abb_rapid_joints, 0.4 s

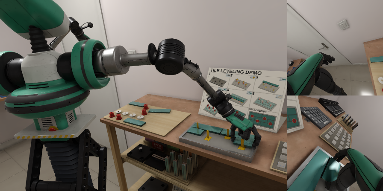R joints 70 105 -118 77 -122 53 -64, 87 -785 889, -5 -3 -100, -48 -88 5, 69, tips 15 3 124, 24 86 125, 6 86 125, -10 42 56, -22 42 51. L joints 86 19 -50 87 48 -106 47, 548 61 1295, 0 0 -100, -100 0 0, 96, tips 15 12 123, 21 -106 124, 4 -106 125, -13 -107 122, -28 -104 102. Torso joints 374. Base. Camera -705 -555 1412, 92 21 -33, 18 -97 -13
T_ROB_R: MoveAbsJ [69.5,105.2,-117.8,77.3,-121.7,52.7,-63.7], vmax, fine, tool0;
T_ROB_R: g_MoveTo 68.7;
T_ROB_R: Set_thumb [14.6,2.5,124.2];
T_ROB_R: Set_index [23.7,86.3,125.2];
T_ROB_R: Set_middle [6.4,86.1,125.2];
T_ROB_R: Set_ring [-9.7,42.4,56.4];
T_ROB_R: Set_little [-22.0,41.5,51.0];
T_ROB_L: MoveAbsJ [86.0,19.2,-49.7,87.2,47.5,-106.2,47.1], vmax, fine, tool0;
T_ROB_L: g_MoveTo 96.0;
T_ROB_L: Set_thumb [15.1,12.0,123.1];
T_ROB_L: Set_index [21.1,-105.7,124.2];
T_ROB_L: Set_middle [4.0,-106.2,125.3];
T_ROB_L: Set_ring [-12.5,-106.9,121.5];
T_ROB_L: Set_little [-28.1,-104.4,102.2];
Set_torso [373.7];
Set_base [0.0,0.0,0.0];

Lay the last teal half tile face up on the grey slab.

T_ROB_R: g_MoveTo 76.3;
T_ROB_R: Set_thumb [14.7,-1.9,124.1];
T_ROB_R: Set_index [23.7,92.1,125.2];
T_ROB_R: Set_middle [6.3,92.4,125.2];
T_ROB_R: Set_ring [-9.8,42.2,56.6];
T_ROB_R: Set_little [-21.8,40.2,51.0];
Set_base [0.2,0.1,0.0];
